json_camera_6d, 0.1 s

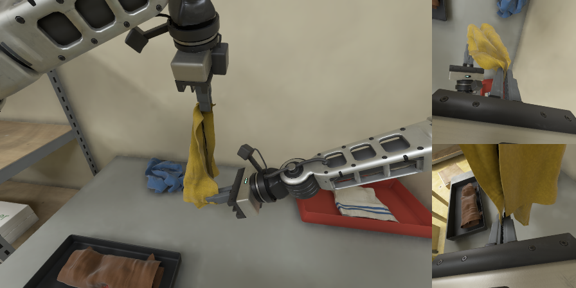R -9 132 455, -81 32 50, 30 -51 81, 2. L -20 -82 368, 7 55 83, 18 -83 53, 5. Base. Head -6 32. Camera 513, 0 -85 -52
{"right": {"position": [-0.009, 0.132, 0.455], "rotation": [-0.511, -0.801, -0.311, 0.301, -0.506, 0.808], "gripper": 0.002}, "left": {"position": [-0.020, -0.082, 0.368], "rotation": [-0.981, -0.114, 0.154, 0.180, -0.826, 0.535], "gripper": 0.005}, "base": [0.000, 0.000, 0.000], "head": [-0.100, 0.552]}

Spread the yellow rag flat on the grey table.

{"right": {"position": [0.009, 0.129, 0.452], "rotation": [-0.521, -0.768, -0.372, 0.157, -0.515, 0.843], "gripper": 0.000}, "left": {"position": [-0.022, -0.082, 0.368], "rotation": [-0.982, -0.113, 0.153, 0.179, -0.825, 0.535], "gripper": 0.007}, "base": [0.000, 0.000, 0.000], "head": [-0.099, 0.552]}
